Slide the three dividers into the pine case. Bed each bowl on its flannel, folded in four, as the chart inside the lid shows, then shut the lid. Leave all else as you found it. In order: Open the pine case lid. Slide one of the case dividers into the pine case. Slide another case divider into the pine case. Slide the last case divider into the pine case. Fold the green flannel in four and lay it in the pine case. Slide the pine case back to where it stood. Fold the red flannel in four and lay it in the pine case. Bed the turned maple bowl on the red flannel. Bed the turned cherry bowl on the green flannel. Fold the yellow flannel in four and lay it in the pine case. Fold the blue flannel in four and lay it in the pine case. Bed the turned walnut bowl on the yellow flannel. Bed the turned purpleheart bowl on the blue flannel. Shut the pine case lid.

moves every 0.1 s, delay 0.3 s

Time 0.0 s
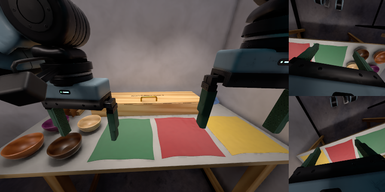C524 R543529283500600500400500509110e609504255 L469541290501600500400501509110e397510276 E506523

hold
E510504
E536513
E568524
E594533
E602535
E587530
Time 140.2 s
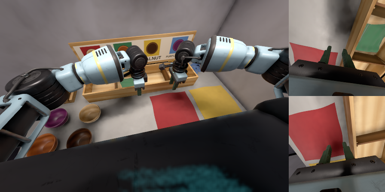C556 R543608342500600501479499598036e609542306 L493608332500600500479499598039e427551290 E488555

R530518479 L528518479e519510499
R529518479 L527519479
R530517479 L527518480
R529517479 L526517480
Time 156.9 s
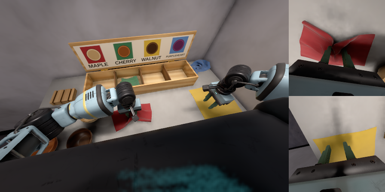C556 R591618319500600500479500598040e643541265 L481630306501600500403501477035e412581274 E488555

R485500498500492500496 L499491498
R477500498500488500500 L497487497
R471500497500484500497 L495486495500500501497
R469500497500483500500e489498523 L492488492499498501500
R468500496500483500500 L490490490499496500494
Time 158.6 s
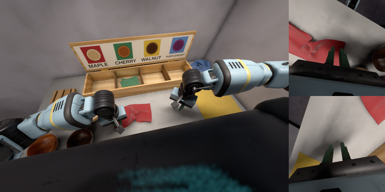C556 R544619313500600500412500548024e619543299 L465624290500600500408500460016e394579265 E488555

R460507488500483501500
R460506488500483500495
R460506488500483500500e457504516
R462506489500483501500e458503512
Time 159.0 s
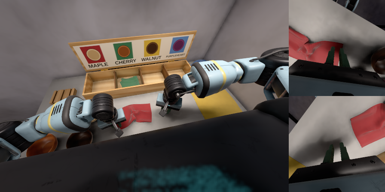C556 R527621307500600500403500523020e603545309 L464625288500600500408500461016e393580263 E488555

R469505491500486501500
R478505493500491500500 L500502500
R489511496500495500500 L500510500
R497517499 L500517500
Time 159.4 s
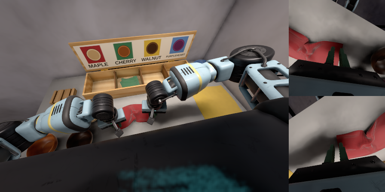C556 R510624302500600500400500497015e585548316 L464625288500600500408500461016e393580263 E488555

R500518500 L501517500
R500514500 L500513500
R500510500 L500510500
R500506500500500500497 L500507500
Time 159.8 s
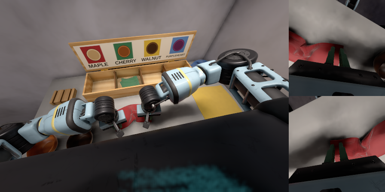C556 R505630300500600500400500491015e577551317 L464630288500600500408500461016e393581262 E488555

R501503500500500500496 L500503500500500500497
hold
R500503500500500500503
hold
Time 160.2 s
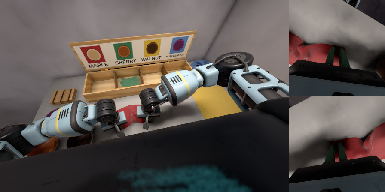C556 R505633301500600500400500491011e577554317 L464634288500600500408500461015e393583261 E488555

hold
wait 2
R503503500 L498502500500501500500
R504503500500499500500 L496502500500502500500
R506503499500497500500 L494502500500504500500
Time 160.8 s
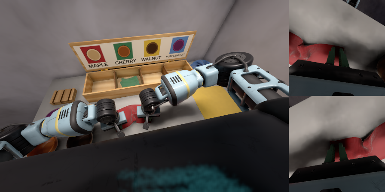C556 R505633301500600500400500491014e577554317 L464634288500600500408500461013e393583261 E488555

R508503499499496500500 L492502500500506500500
R509502499499496499500 L490502500500507500500
R510502500500496499500 L489502500500507500500
R509502500500497500500 L489502500500506500500
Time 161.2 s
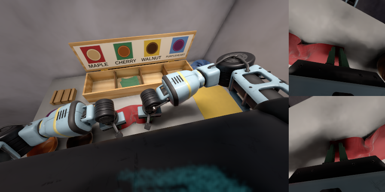C556 R506633300500600500401500488014e578553317 L463634288500600500406500465013e392583260 E488555

R508502499500497500500 L490502500500506500500
R507502499500497500500 L492502500500505500500
R506502500500497500500 L494502500499504500500
R504502500 L496502500
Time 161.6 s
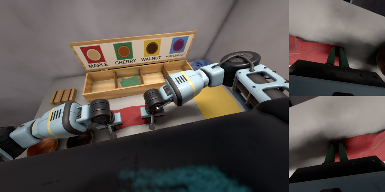C556 R510633300500600500402500482014e581553316 L459634288500600500403500474013e389581258 E488555

L497502500500501501503
L498502500500500501503
L498502500500500500500
hold
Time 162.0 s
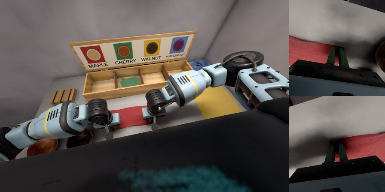C556 R511633300499600500402499479014e583552316 L457634288501600500402501479013e387579257 E488555

hold
hold
R502499500 L499499500
R501494500500500499506 L500494500500500501506
R501487500 L501487501
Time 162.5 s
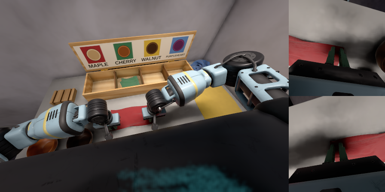C556 R511633300499600500402499479014e583552316 L457634288501600500402501480015e386579257 E488555

R502482500500501500500 L502482501500500500503e500490507
R506486503500504500500 L504487501
R512493505499508500504 L507493503500500500505
R519495508499512500500 L512495505
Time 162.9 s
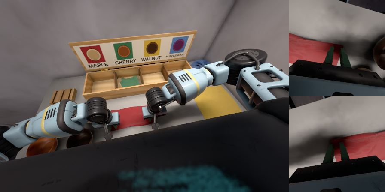C556 R512629300500600500402500479020e583551316 L457630288500600500402500479023e387579258 E488555

R523492511500515500500 L515493506500500500506
R525491512500517500500e527491491 L516494506
R526492512500517500504e527491489 L516495506500500500505
R526492511500517500500 L517496506
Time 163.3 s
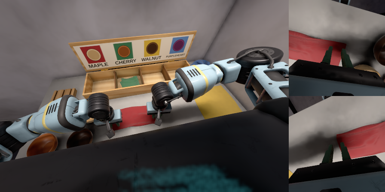C556 R518625303500600500400500493024e590548315 L461626290500600500402500480034e389577261 E489555

R526491512500517499500 L517496506500500500503
R526493511500517499500 L517498505
R527494510500517500500 L518498505500500500504
R528496508500517500500 L518499505
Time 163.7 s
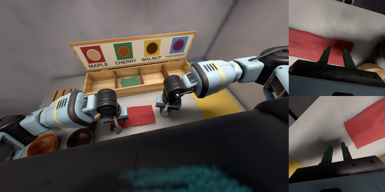C556 R529621308500600500402500520028e602544310 L468624293500600500402500480042e395577267 E489555

R529498506500517500503 L518500505500500500504
R529499505500517499500 L518500505
R529499505500516499500 L517500505
R528499505500516500500 L514500504
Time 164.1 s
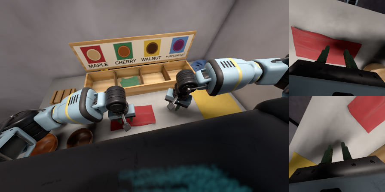C556 R541619313500600500410500545029e614543303 L476623295500600500402500480050e403578272 E488555

R528500504500517500500e521497479 L510500503
R529500504500517500500e519496479
R531499505500517500503e519497477 L501500500500500500503
R532499504500517499500e518498475 Le499497501
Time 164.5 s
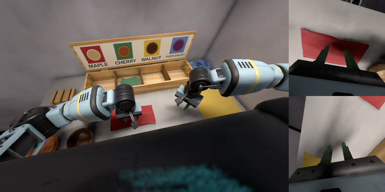C556 R554618315500600500425500566031e624543294 L483623297500600500402500479050e410579275 E488555

R533500504500517499505
R535500504501517500500
R536501503500517500508
R536500503500517500500
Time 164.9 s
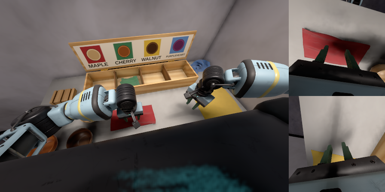C556 R568618317500600500444500583031e633541284 L484623298500600500402500479053e411579276 E488555

R535500503500516499500
R528500502500513499500
R520500502500509500500
R510500501500505500500
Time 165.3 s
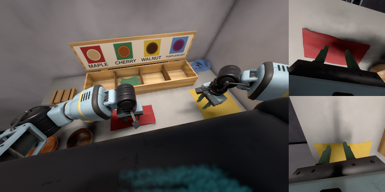C556 R584618319500600500468500595039e640541272 L483623298500600500402500479053e411578276 E488555

hold
R500500500
hold
L501502499
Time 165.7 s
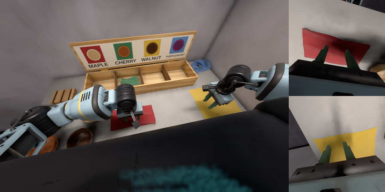C556 R591618319500600500480500598039e642541266 L483623298500600500402500479053e411578276 E488555

L502510495
L503520490
L503524489
L502523490
L501515494
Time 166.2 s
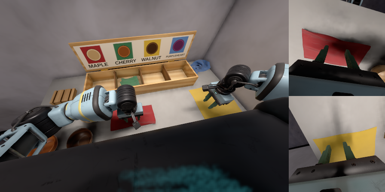C556 R591618319500600500479500598039e642541266 L484625297500600500402500479053e411579275 E488555

L501505498500500500497
hold
L500501500500500499490
hold
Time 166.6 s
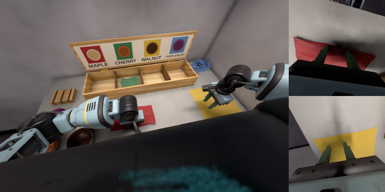C556 R591618319500600500479500598039e643541266 L485634293500600500402500479053e411584272 E488555

L500500500500500500509
hold
hold
hold
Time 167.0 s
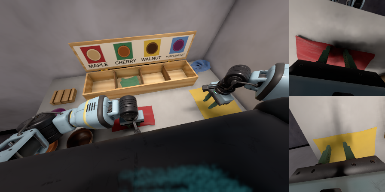C556 R591618319500600500479500598039e643541266 L485634293500600500402500479043e411584272 E488555

L499501500
L500502501500500500490
L500502500
hold
L500502500500500500497
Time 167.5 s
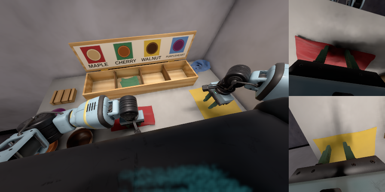C556 R591618319500600500479500598039e642541266 L485634293500600500402500480052e411584272 E488555

hold
hold
L500502500500500499490
L500502500500500499490
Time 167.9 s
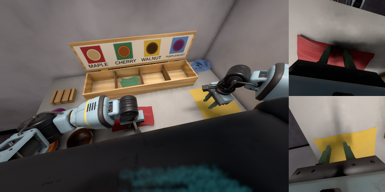C556 R591618319500600500479500598039e643541266 L485634293500600500402500479039e411584272 E488555

L500502500500500500495
hold
hold
L500502500500500500490
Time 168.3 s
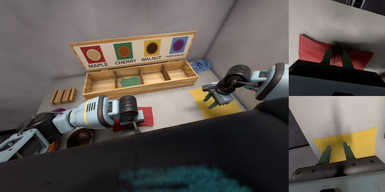C556 R591618319500600500479500598039e643541266 L485634293500600500402500479025e411584272 E488555

hold
L500502500499500500497
hold
hold
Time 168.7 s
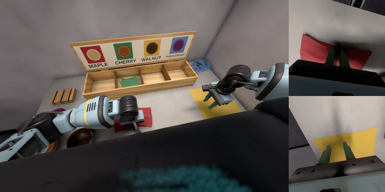C556 R591618319500600500479500598039e643541266 L485634293500600500402500479016e411584272 E488555

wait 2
L500500500500500500504
L500497500500500500515
L500493500
L500489500500500499510
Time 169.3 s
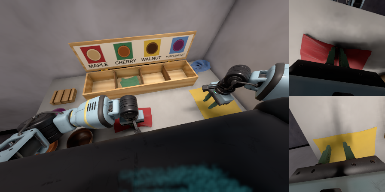C556 R591618319500600500479500598039e643541266 L485634293500600500402500479014e411584272 E488555

L500488504
L498488509500500500504
L497490515
L497494518
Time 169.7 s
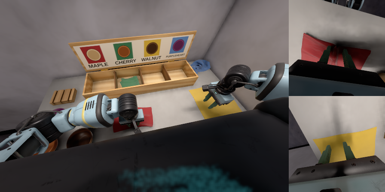C556 R591618319500600500479500598039e643541266 L485630293500600500402500480038e411583273 E488555

L498497512
L499500504
hold
hold
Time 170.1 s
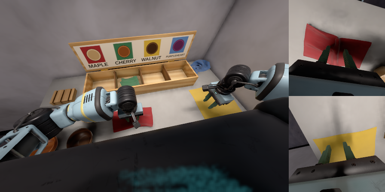C556 R591618319500600500479500598039e643541266 L483627299500600500402500479042e411580275 E488555

L499504506500500500497e500497502
L499508511
L499511510500500500496
L500512506
L500511502
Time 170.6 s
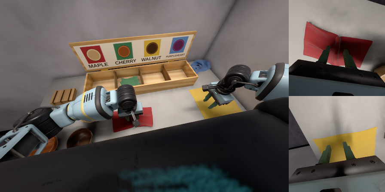C556 R591618319500600500479500598039e643541266 L483628301500600500402500480040e411580275 E488555

L500509500
hold
hold
L500500500501500500490
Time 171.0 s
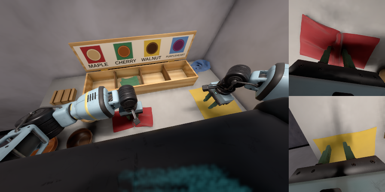C556 R591618319500600500479500598039e643541266 L483632303500600499402500480036e412581275 E488555

L500500500500500500490
L500501500500500500490
hold
hold
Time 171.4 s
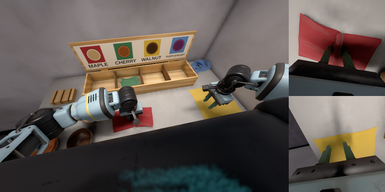C556 R591618319500600500479500598039e643541266 L483633303500600500402500480028e412581274 E488555

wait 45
L500500500500500500491
L500500500500500500491
L500500500500500500491
L499500500500500500494
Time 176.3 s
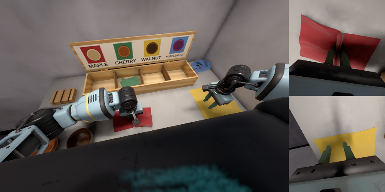C556 R591618319500600500479500598039e643541266 L483634304500600500402500480018e412581274 E488555

L500500500500500500495
L500500500
hold
hold
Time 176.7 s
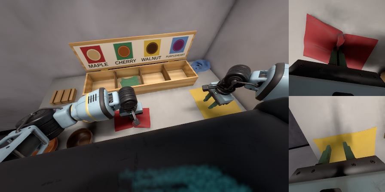C556 R591618319500600500479500598039e643541266 L483634304500600500402500480004e412581274 E488555

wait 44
L500496500
L500491500
L500485500
L500481500
L500480500
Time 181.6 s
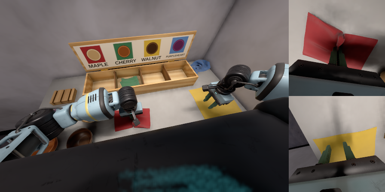C556 R591618319500600500479500598039e643541266 L483633303500600500402500480004e412581275 E488555

L500481500
L500485500
L500490500
hold
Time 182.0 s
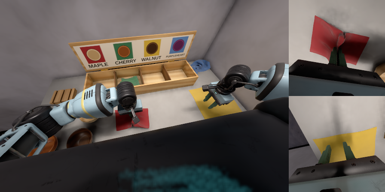C556 R591618319500600500479500598039e643541266 L483625303500600500402500480004e411578276 E488555

hold
hold
hold
L500489500e499491505
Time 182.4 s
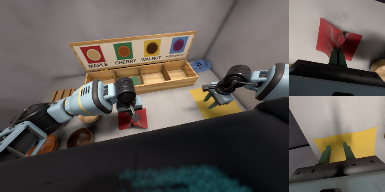C556 R591618319500600500479500598039e643541266 L483621303500600500402501480004e411577277 E488555

L499477500e497479510
L498465501e496468513
L496457501e494459513
L492454501499500501500e490453511
L486456501e487456506
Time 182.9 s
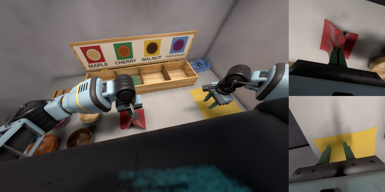C556 R591618319500600500479500598039e643541266 L483615303500600500402501480004e411572279 E488555

L478462503e480467498
L469468505e473467491
L462475506e468473485
L457479507e467483481
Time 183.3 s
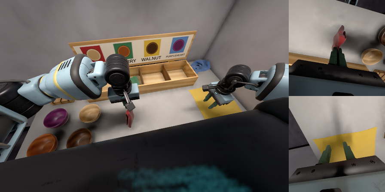C556 R591618319500600500479500598039e642541266 L479596304500600500402500479004e406553283 E488555

L455485508
L454489509
L453493511
L453496512
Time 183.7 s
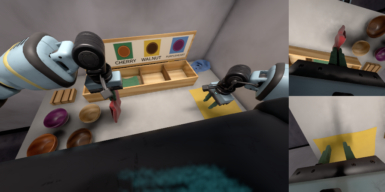C556 R591618319500600500479500598039e643541266 L463584306500600500402500479004e394542277 E488555

L452498512
L453499512
L454500515e484497481
L455500518e488496485
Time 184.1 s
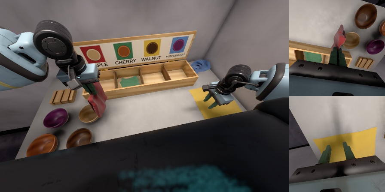C556 R591618319500600500479500598039e643541266 L443580310500600500402500480004e381541267 E488555

L456501521e492498489
L458503525
L460504527
L461505529
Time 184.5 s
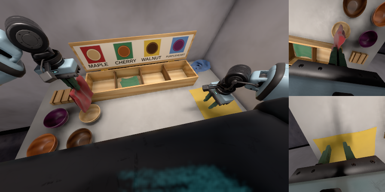C556 R591618319500600500479500598039e643541266 L422580316501600499402500480004e374540259 E488555

L466505533
L472507537
L478510540
L483513541
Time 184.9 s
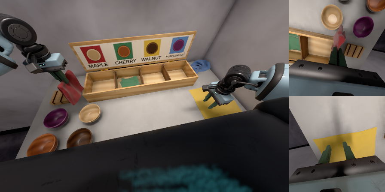C556 R591618319500600500479500598039e643541266 L403582327501600499402500479004e374541258 E488555

L490514534
L495512524
L498507512
L500503504
